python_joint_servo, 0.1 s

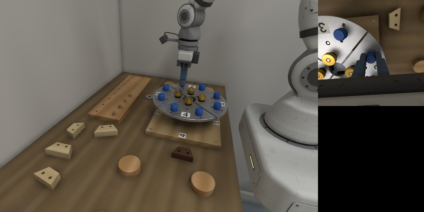R joints 30 16 133 0 31 -29, 382 -183 117, 0 0 -100, -1 -100 0, 20. Torso joints 554. Base. Camera 334 476 388, 17 -84 -51, -97 -23 6
arm.servo_j([0.517, 0.281, 2.317, 0.001, 0.547, -0.507])
arm.gripper.move(0.020)
torso.move(0.554)
base.move(0.000, 0.000, 0.000)

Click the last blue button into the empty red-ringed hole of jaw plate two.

arm.servo_j([0.516, 0.291, 2.320, 0.000, 0.533, -0.506])
arm.gripper.move(0.000)
